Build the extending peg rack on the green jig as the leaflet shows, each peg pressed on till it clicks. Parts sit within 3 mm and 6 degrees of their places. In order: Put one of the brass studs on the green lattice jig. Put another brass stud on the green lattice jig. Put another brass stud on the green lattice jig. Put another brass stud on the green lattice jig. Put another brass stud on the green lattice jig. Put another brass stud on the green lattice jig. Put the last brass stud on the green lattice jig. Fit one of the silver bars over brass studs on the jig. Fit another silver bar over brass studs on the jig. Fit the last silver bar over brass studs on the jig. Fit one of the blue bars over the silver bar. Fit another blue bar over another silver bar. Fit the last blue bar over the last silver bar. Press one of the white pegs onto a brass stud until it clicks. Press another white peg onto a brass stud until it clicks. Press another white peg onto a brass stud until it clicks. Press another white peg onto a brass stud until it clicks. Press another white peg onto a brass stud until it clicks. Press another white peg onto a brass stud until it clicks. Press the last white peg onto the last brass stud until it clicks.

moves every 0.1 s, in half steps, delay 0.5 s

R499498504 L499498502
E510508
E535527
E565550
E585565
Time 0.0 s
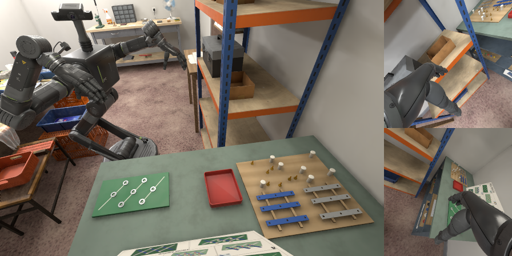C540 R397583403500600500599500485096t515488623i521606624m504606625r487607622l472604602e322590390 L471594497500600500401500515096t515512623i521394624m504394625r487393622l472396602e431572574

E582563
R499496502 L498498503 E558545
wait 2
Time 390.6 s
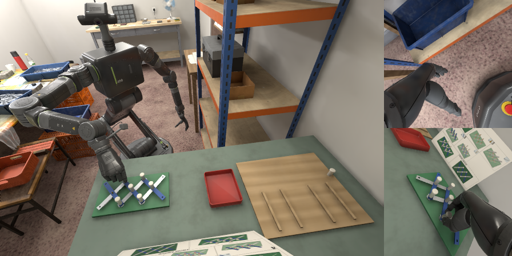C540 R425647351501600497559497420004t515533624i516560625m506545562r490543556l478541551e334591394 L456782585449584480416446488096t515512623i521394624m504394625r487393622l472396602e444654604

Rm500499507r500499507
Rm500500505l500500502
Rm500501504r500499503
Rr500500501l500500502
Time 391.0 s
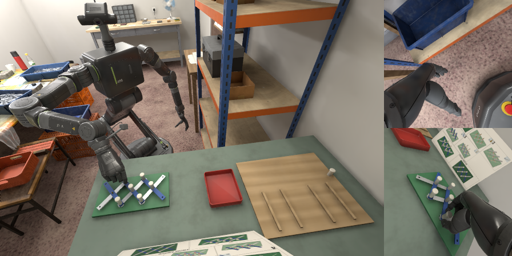C540 R425648351501600497560497420011t515529624i515564626m506545564r490542557l478540552e334591394 L456782585449584480416447488096t515512623i521394624m504394625r487393622l472396602e444654604

Rm500500502r500500501
Rl500500502
R500486500
R500464500
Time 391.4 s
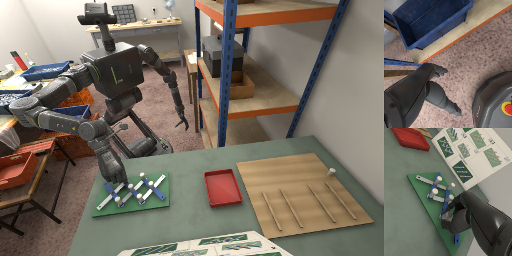C540 R425647351501600497560497420014t515526624i515568626m507543572r490541565l479539557e334591394 L456782585449584480416447488096t515512623i521394624m504394625r487393622l472396602e444654604

R494442488500506500500e500476500
R480430471500516500500
R465442447502526500500
R449466427502532500500
R441490415502534502500
R436500410502536502500
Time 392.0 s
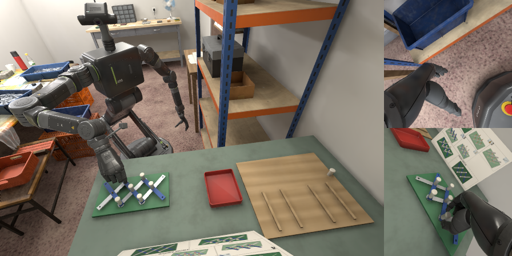C540 R425645351501600497560497420014t515526624i515568626m507543574r490540566l478539559e334590394 L456782585449584480416446488096t515512623i521394624m504394625r487393622l472396602e444654604

R440500413502534500500e511496498
R445498418502532500500
R452498430500526500500
R461498444500522502500
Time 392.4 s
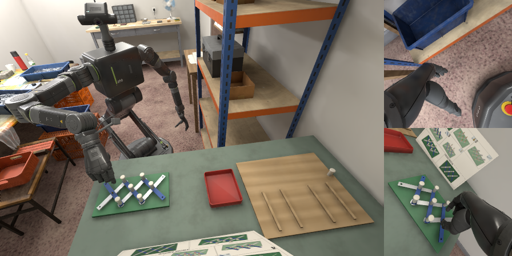C540 R419634342501600498548498412014t515526624i515568626m507543574r490540566l478539559e333586394 L456782585449584480416446488096t515512623i521394624m504394625r487393622l472396602e444654604

R472500461500516502500
R486498480
hold
hold
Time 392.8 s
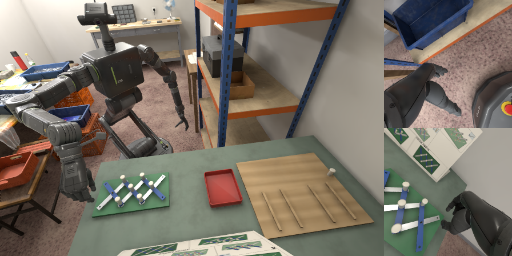C540 R409635328500600500529500404014t515526624i515568626m507543574r490540566l478539559e335586394 L456782585449584480416446488096t515512623i521394624m504394625r487393622l472396602e444654604

hold
B504498505
B512495515
B521492527
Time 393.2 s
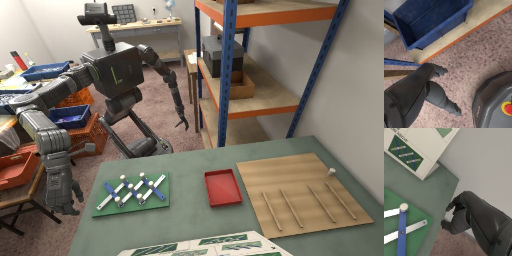C540 R402635317500600500516500401014t515526624i515568626m507543574r490540566l478539559e338586393 L456782585449584480416446488096t515512623i521394624m504394625r487393622l472396602e444654604

B530489538
B537486547
B545483556
B550481563
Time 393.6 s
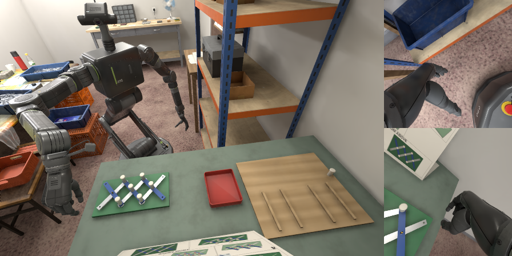C540 R402634317500600500516500401014t515526624i515568626m507543574r490540566l478539559e338586393 L456782585449584480416447488096t515512623i521394624m504394625r487393622l472396602e444654604

B556480570
B560479575
R504498502500500500500 B564478580
B566477583
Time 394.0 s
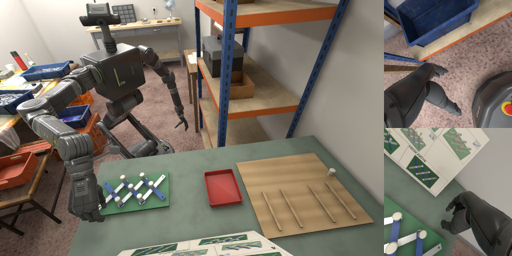C540 R430635311500600500526500404014t515526624i515568626m507543574r490540566l478539559e359586380 L456782583452584475418447479096t515512623i521394624m504394625r487393622l472396602e442654600

B566477583
B565478581
B564479580
B560480575
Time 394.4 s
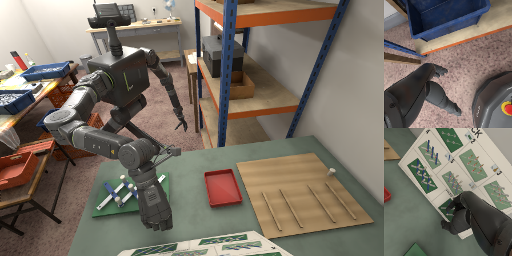C540 R483635306500600500545500411014t515526624i515568626m507543574r490540566l478539559e400586359 L456782577458584466424447463096t515512623i521394624m504394625r487393622l472396602e438654592

B555480570
B550481564
B543484555
B536487545
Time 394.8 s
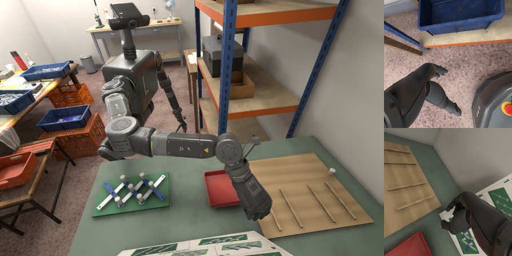C540 R549635314500600500565500424014t515526624i515568626m507543574r490540566l478539559e455586346 L457782571467584457435447446096t515512623i521394624m504394625r487393622l472396602e436654582

B529489536
B520492526
B511495515
hold
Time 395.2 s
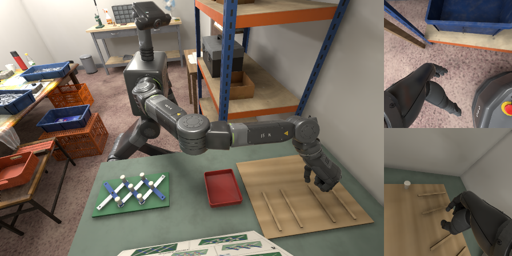C540 R603635334499600500579500439014t515526624i515568626m507543574r490540566l478539559e504586346 L459782567477584451447446434096t515512623i521394624m504394625r487393622l472396602e437654573

hold
hold
hold
hold
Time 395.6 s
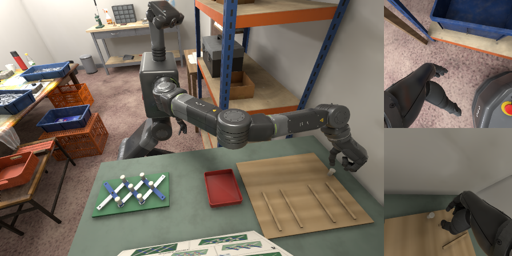C540 R627635348499600500585500447014t515526624i515568626m507543574r490540566l478539559e529586350 L461782565482584449454446429096t515512623i521394624m504394625r487393622l472396602e438654568

hold
hold
hold
R499518512
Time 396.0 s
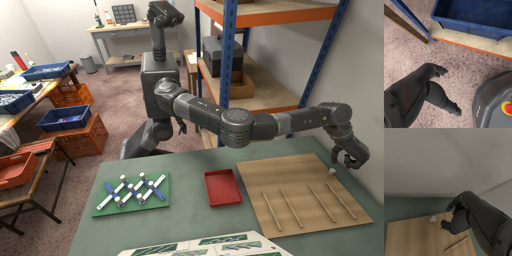C540 R630634350500600500586500449014t515526624i515568626m507543574r490540566l478539559e531586350 L460782564483584448455447428096t515512623i521394624m504394625r487393622l472396602e438654568

R501538520
R501554520500498500500
R502554512
R501550506
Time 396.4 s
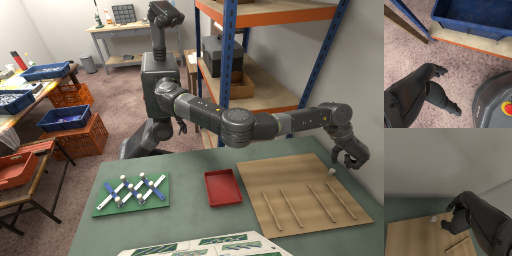C540 R630635350500600500586500449014t515526624i515568626m507543574r490540566l478539559e531586351 L461782565483584448456446428096t515512623i521394624m504394625r487393622l472396602e438654568

R499542503
R500532500
R500522500
hold
